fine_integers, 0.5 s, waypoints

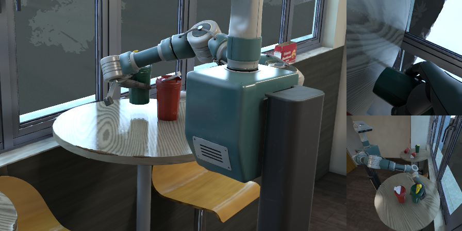R 737 -299 1148, -12 -92 -38, 99 -7 -13, 68, tips 15 3 124, 21 87 126, 4 84 126, -12 82 122, -29 103 103. Camera -730 986 1655, 68 -67 -30, -70 -72 3
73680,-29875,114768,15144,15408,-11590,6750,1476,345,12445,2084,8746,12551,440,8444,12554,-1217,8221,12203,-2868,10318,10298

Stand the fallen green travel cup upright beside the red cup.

73808,-30407,113606,14828,15309,-11702,5302,1457,3119,12246,2074,7119,12454,403,7500,12419,-1254,7684,12088,-2873,10310,10304
